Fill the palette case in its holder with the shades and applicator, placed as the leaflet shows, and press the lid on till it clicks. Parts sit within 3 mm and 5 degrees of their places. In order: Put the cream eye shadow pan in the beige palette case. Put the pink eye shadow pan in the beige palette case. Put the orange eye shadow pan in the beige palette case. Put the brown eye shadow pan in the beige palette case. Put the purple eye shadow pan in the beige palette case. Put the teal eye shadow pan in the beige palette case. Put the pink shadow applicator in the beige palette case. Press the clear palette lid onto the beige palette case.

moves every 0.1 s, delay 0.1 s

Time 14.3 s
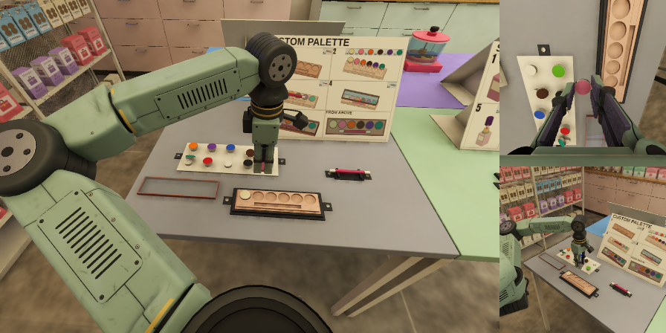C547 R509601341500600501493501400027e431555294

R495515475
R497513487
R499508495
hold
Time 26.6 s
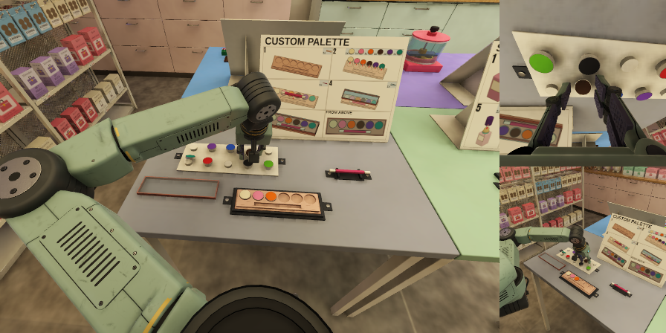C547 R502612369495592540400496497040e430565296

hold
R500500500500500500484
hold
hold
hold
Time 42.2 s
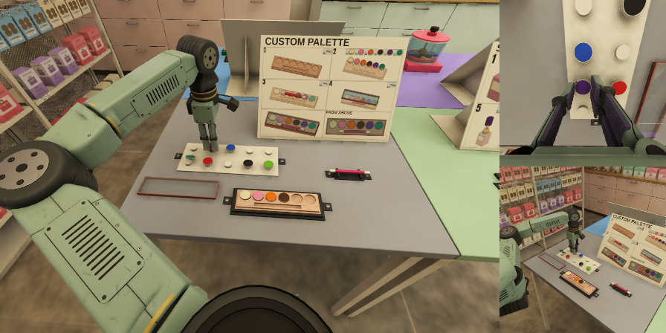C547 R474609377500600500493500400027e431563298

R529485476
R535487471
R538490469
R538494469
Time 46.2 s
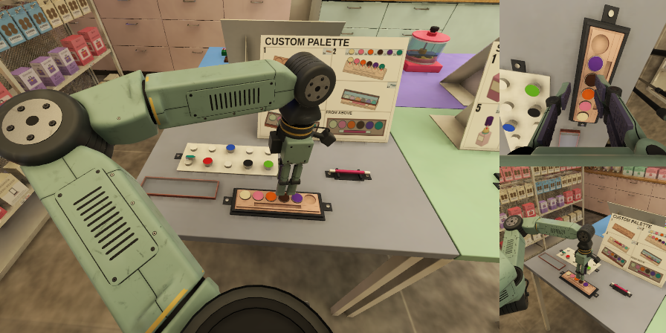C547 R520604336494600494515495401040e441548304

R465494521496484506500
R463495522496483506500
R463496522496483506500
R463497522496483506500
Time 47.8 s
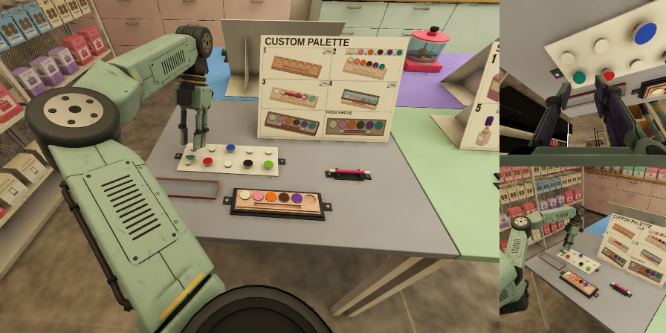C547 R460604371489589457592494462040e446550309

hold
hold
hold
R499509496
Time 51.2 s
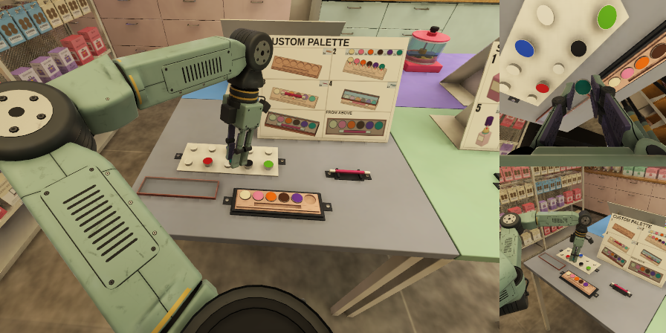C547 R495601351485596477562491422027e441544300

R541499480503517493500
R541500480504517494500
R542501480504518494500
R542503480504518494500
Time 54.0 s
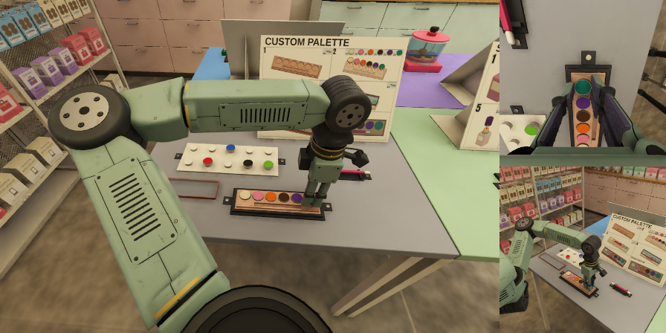C547 R539611330500600500494500400027e450551314

hold
hold
hold
R502497501
R505490503
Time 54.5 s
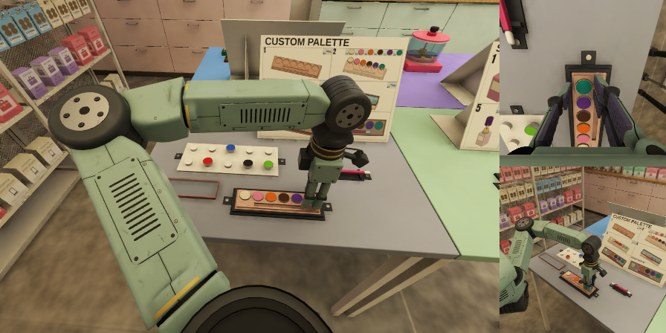C547 R539611330500600500494500400036e450551314

R512485508
R521484515
R529486521
R534490525500499500500
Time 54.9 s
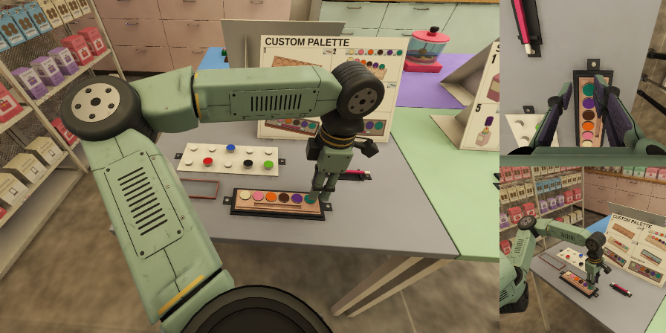C547 R544606333500600500493500400036e456549317

R537494527
R538497527
R535500525501499500500
R533503524
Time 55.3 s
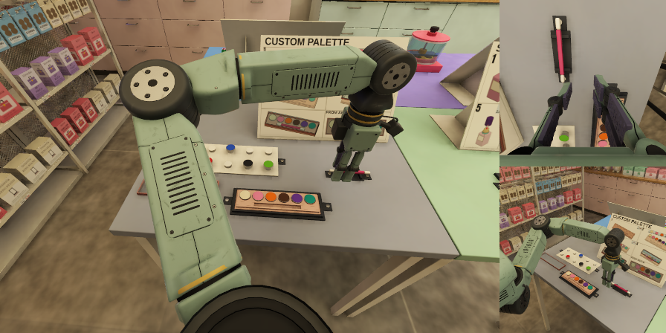C547 R560603345500600499494499400036e472547325

R525505519
R515507511
R507506506
R502504502
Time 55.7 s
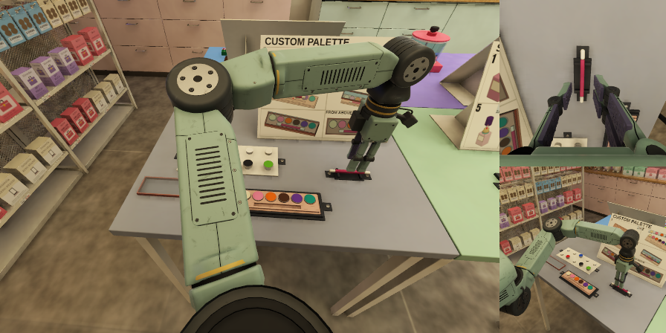C547 R571604353499600500495500400036e484549330

hold
R500500500
hold
R499505500500500500485
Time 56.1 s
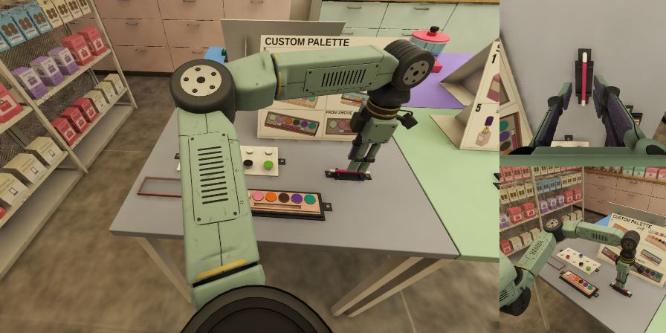C547 R571605353500600500495500400036e484549330

R498513499500501500500
R498517499
R499513499500501500500
R499508499
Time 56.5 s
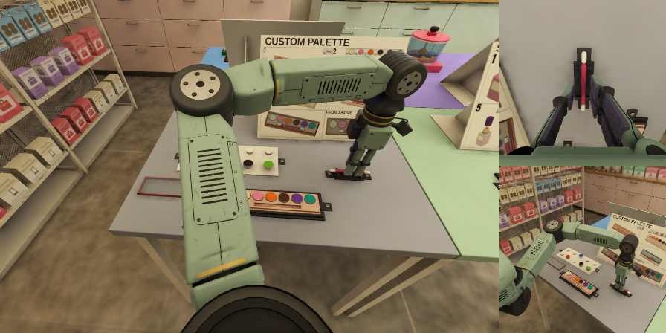C547 R571611353500600500494500400021e483551330

R500504500
hold
hold
hold
R500500500500500500487
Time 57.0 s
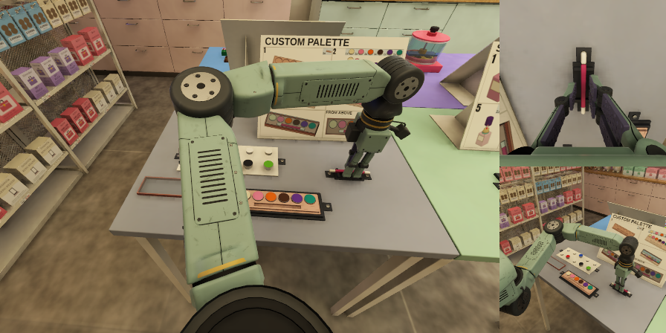C547 R571612353500600500494500400021e483552331

hold
hold
hold
hold
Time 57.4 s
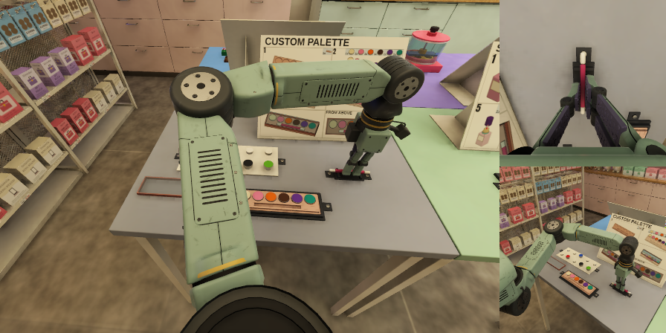C547 R571612353500600500494500400008e483552331

hold
R497496498
R493488496
R484483492
R472483486
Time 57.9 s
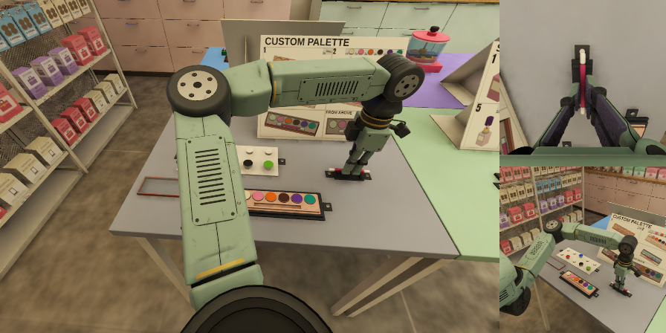C547 R569610352500600500494500400008e482551330

R462486480
R455489476
R452492475
R451495475
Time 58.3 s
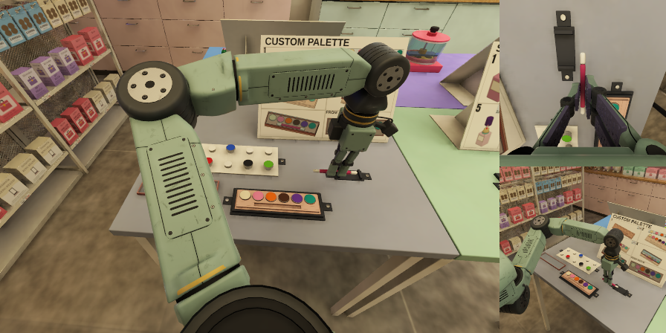C547 R554603344500600501494501400008e466547322

R450498474
R451501474
R454504476
R458508478
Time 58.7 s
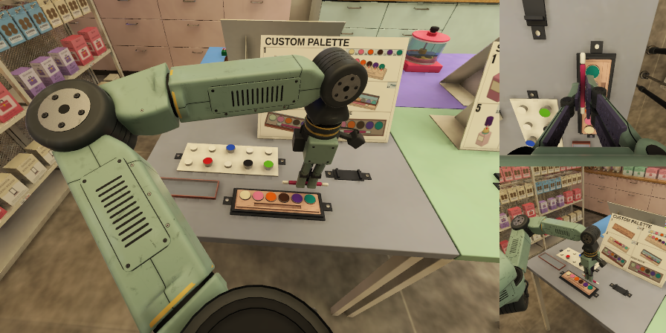C547 R533602333500600501494501400008e446548308

R468511483
R481511491
R491509496
hold
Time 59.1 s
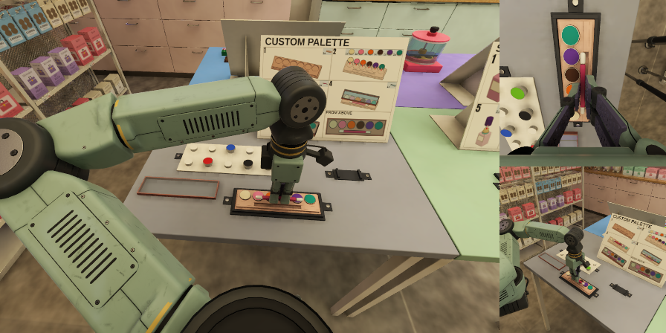C547 R519606325500600501494501400008e433553297

hold
hold
R502504500
R503507499
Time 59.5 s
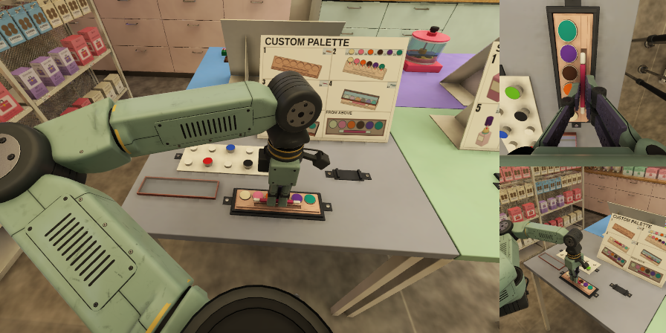C547 R518607325500600500494500400008e433554296

R502507499
R501504500
R500503500
R500502500
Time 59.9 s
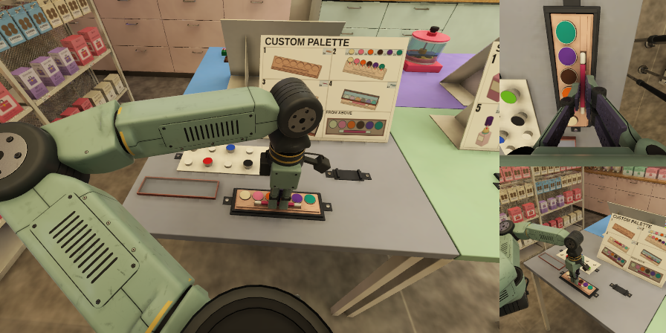C547 R519610325500600500494500400008e433554297

hold
hold
R500501500500500500508
hold
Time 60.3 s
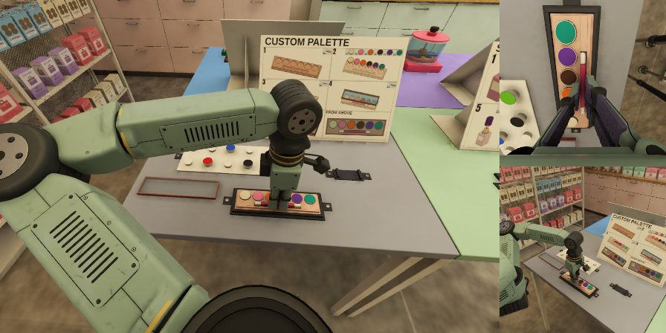C547 R519610325500600500494500400008e433555297

R500500500
hold
hold
R500498500
R500496500
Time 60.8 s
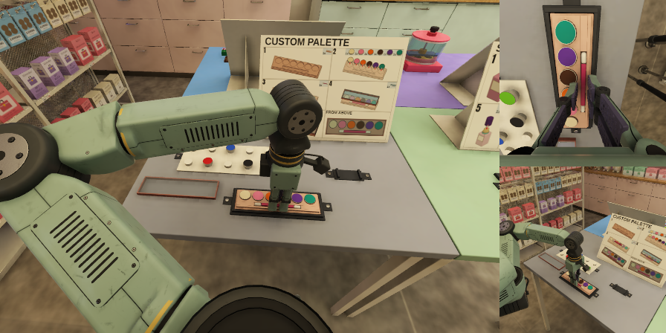C547 R519611325500600500494500400016e433555297

hold
hold
hold
R496492501500500500540
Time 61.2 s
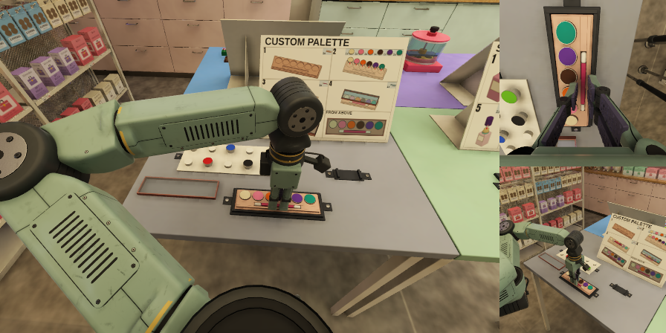C547 R519610325500600500494500400016e433554297

R490483502500500500540
R478480506500500500540
R466482510500501500540
R456487513500501500540
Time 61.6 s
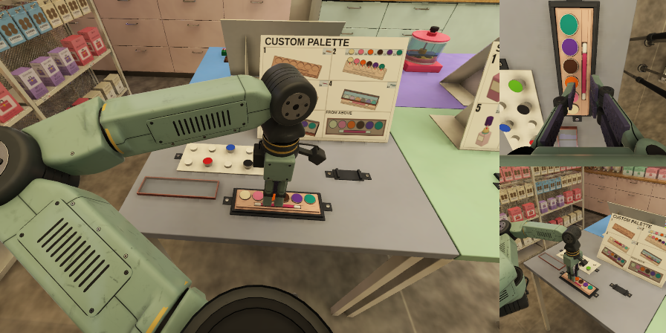C547 R512603327500600500494500400032e428555289

R450491514500500500540e481503463
R447495515e484496460
R445497515e487499464
R446501515e491494466
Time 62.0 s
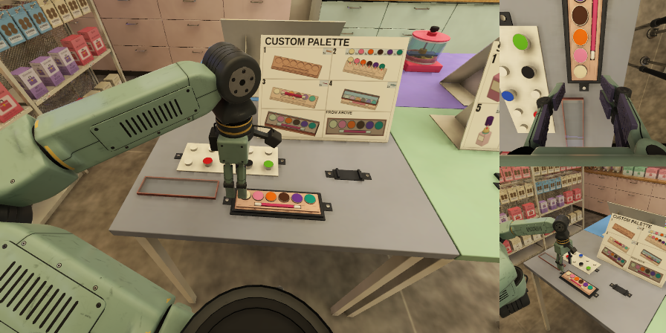C547 R492599332501600500493500400063e422555277

R446504515e493495470
R451505514500500501500
R460507512
R473509508
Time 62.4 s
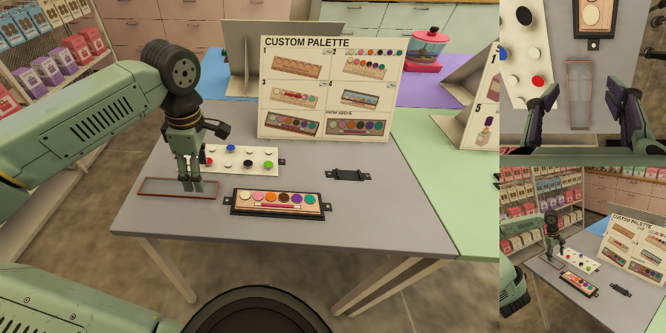C547 R469600338501600500493500400076e419556265

R483508504
R493505502
hold
hold
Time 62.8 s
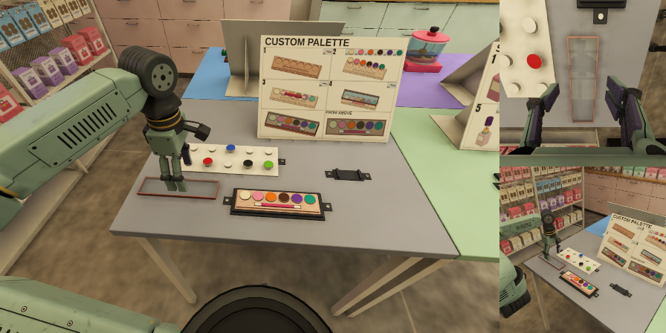C547 R461603340500600500493500400076e418559262

hold
R493508501500500500494
R486517501
R486520501500499500500
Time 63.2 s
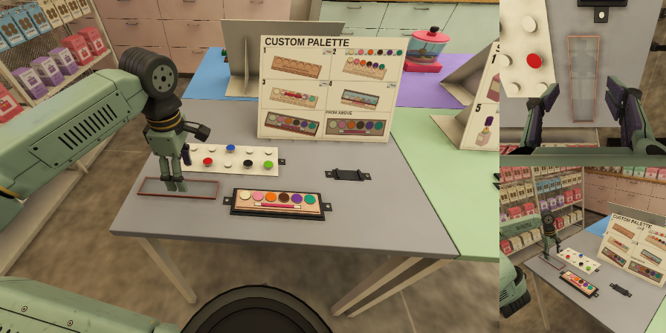C547 R460605340500600500493500400076e417560262

R490519501
R495516500
R498512500
R500507500
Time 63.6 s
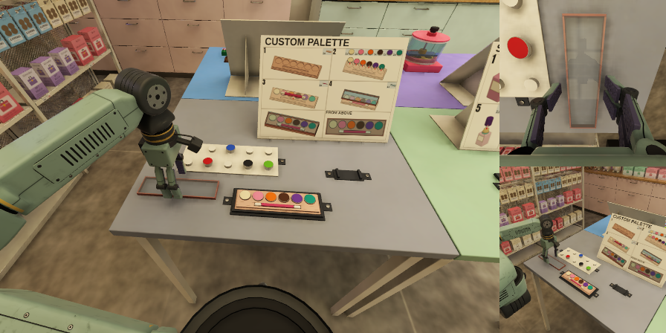C547 R455613340500600500494500400070e416564260

hold
hold
hold
R500499500500500500479
hold
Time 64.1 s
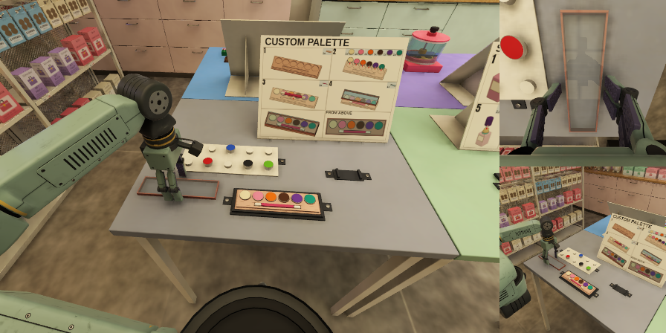C547 R455615340500600500494500400070e416565260

hold
hold
hold
hold
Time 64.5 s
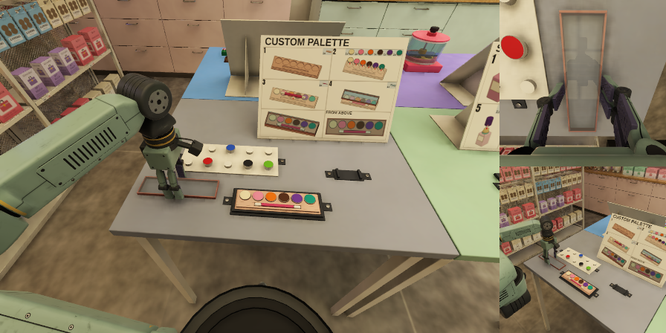C547 R455615340500600500494500400058e416565260

hold
hold
R501496498
R503488494
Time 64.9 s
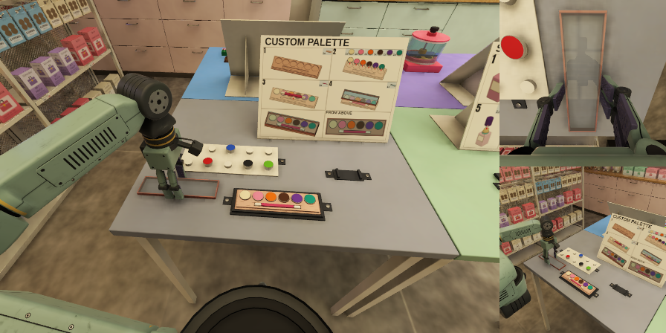C547 R455614340500600500494500400057e416565260

R511481491
R523476489
R535476488
R544480488
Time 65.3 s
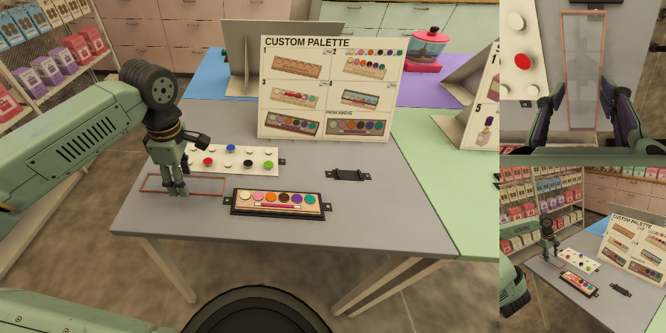C547 R462606336500600500494500400057e417561259

R550484489
R552488491
R554492493
R555495493
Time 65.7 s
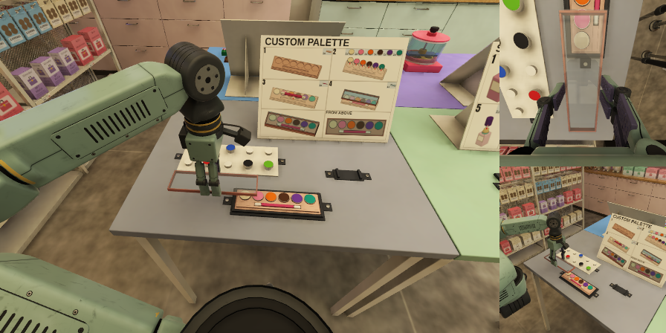C547 R484599332499600500494500400057e420553267

R554499494
R555504494
R550509495e520501541
R542515496e519509539
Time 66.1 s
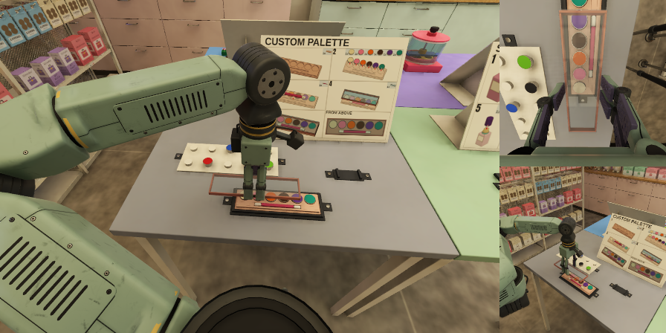C547 R507600329499600500494500400057e429545283

R532518498e515507529
R517516499
R506511500
hold
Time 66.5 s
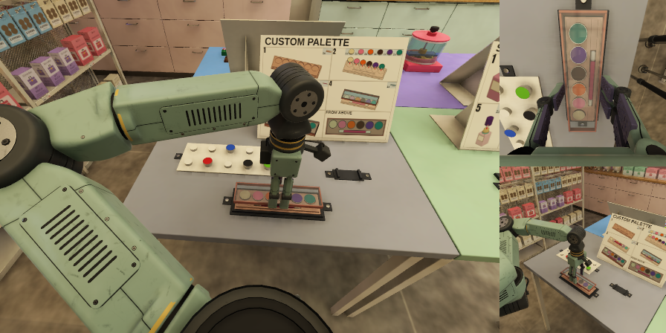C547 R519607329500600500494500400057e435548296

R500501500
hold
hold
R500503500
R500507499
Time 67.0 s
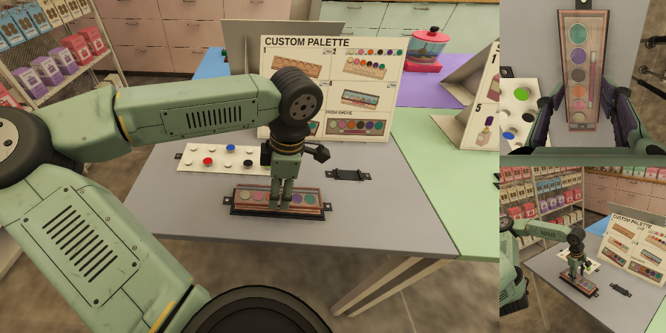C547 R519607329500600500494500400057e435548296

R500508499
R500506500
R500504500
R500503500
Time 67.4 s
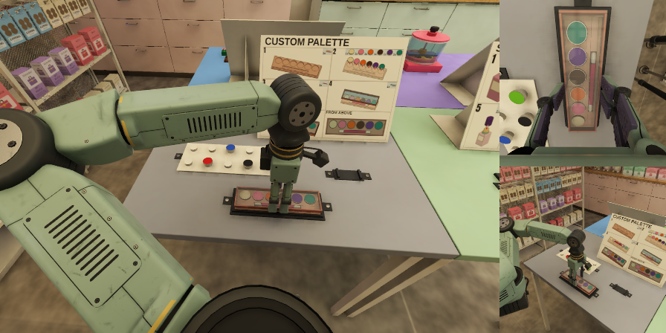C547 R519610328500600500494500400057e435549296

R500502500
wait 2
R500503500
R500506500
R500509500
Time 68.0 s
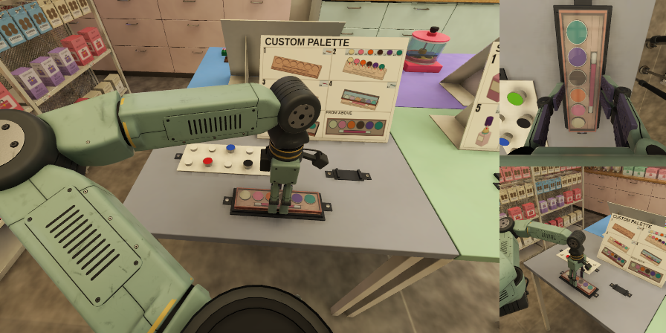C547 R519611329500600500494500400057e435550297

R500510500
R500511500
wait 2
R500507500
R500502500
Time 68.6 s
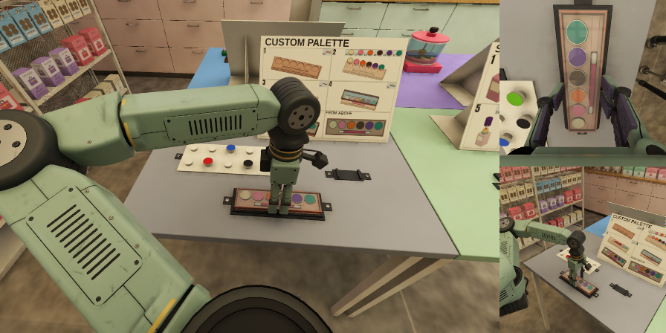C547 R519611329500600500494500400057e435550297

R500499500
R500497500
hold
hold
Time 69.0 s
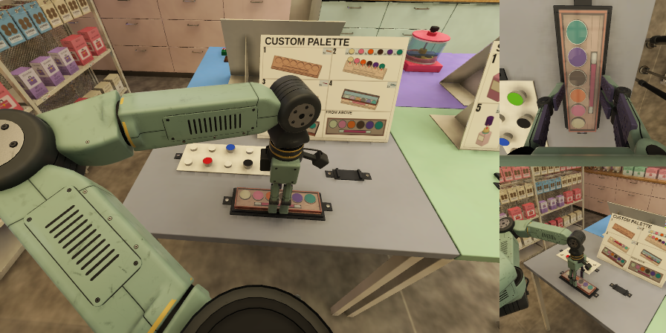C547 R519611328500600500494500400057e435550296

R500499500
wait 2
R500501500
R500503500
hold
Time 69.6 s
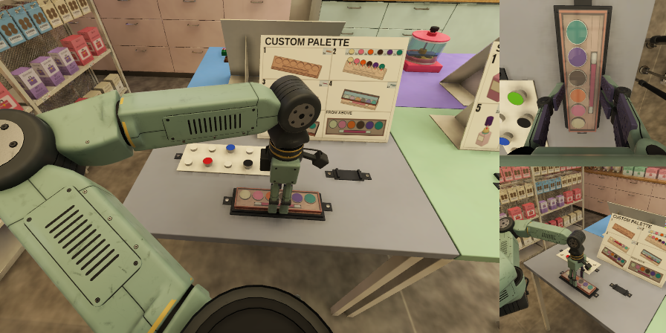C547 R519611328500600500494500400057e435550296

hold
R500500500500501500515
hold
R500500500500500500500
hold
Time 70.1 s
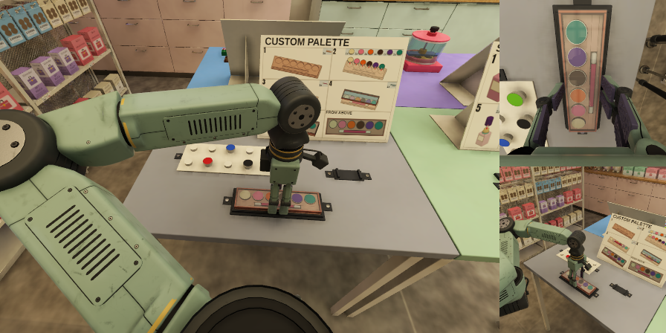C547 R519611328500600500493500400063e435550297

hold
hold
R500499500
R500492500
R500484499
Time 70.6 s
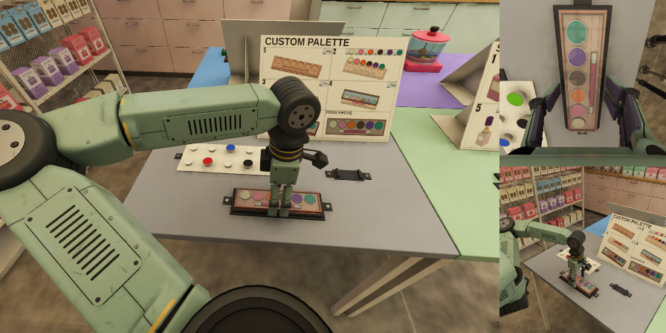C547 R519611328500600500493500400073e435550297

R500474497
R500466495
R499460493
R499457491
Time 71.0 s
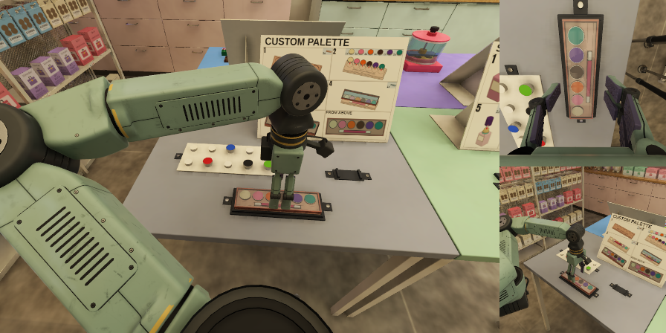C547 R519600327500600500493500400073e435546294

R499464491
R500476493
R500488496
hold
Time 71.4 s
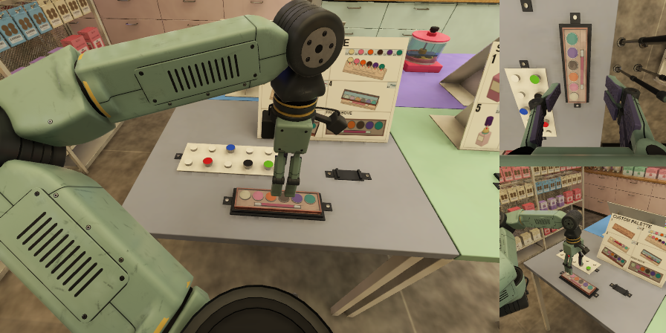C547 R519585324500600500493500400073e436540291

hold
hold
hold
hold
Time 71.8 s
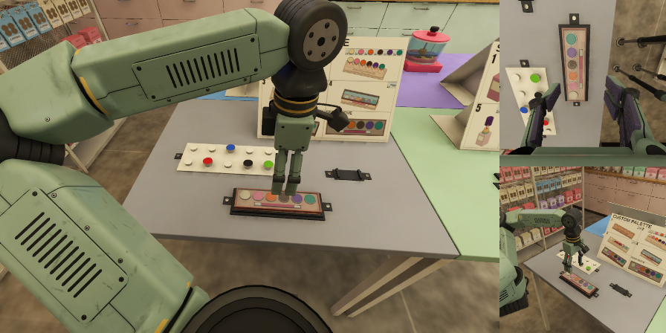C547 R519584323500600500493500400073e436540291

hold
hold
hold
hold
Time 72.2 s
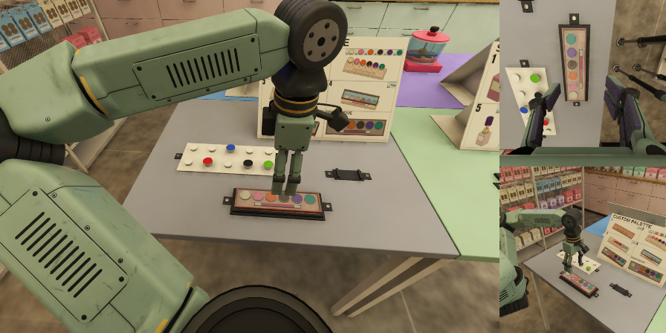C547 R519584323500600500493500400073e436540291

done
